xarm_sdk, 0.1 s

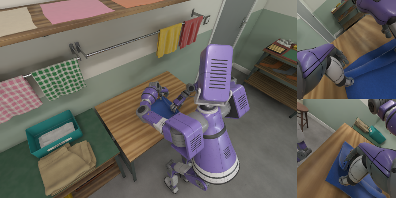R 351 -123 51, 0 11 -99, 0 99 11, 45, tips 15 17 125, 21 76 125, 4 77 125, -12 77 122. L 517 -116 60, 0 -3 -100, 0 100 -3, 45, tips 15 -17 124, 21 -76 126, 4 -77 125, -13 -77 121. Base. Camera -115 532 1052, 53 -39 -75, -58 -81 2
right.set_servo_cartesian([351.4, -122.7, 50.5, 173.9, -0.1, 179.7])
right.set_gripper_position(396)
right.move_thumb(15.1, 16.7, 124.5)
right.move_index(20.9, 76.0, 125.3)
right.move_middle(4.2, 76.8, 125.1)
right.move_ring(-12.4, 77.1, 121.6)
left.set_servo_cartesian([517.3, -115.8, 59.9, -178.1, 0.0, 179.8])
left.set_gripper_position(395)
left.move_thumb(14.7, -17.0, 124.4)
left.move_index(20.9, -76.5, 125.6)
left.move_middle(3.9, -76.7, 125.4)
left.move_ring(-12.8, -77.0, 121.5)
base.move(0.0, 0.0, 0.0)

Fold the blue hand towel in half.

right.set_servo_cartesian([351.3, -122.7, 50.4, 173.9, -0.1, 179.8])
right.set_gripper_position(392)
right.move_thumb(15.2, 16.6, 124.5)
right.move_index(19.0, 69.2, 124.3)
right.move_middle(6.0, 82.7, 126.1)
right.move_ring(-12.3, 76.4, 121.5)
left.set_servo_cartesian([506.4, -107.7, 65.5, -170.8, -0.1, 179.9])
left.set_gripper_position(396)
left.move_thumb(14.8, -16.6, 124.4)
base.move(0.0, 0.2, 0.0)
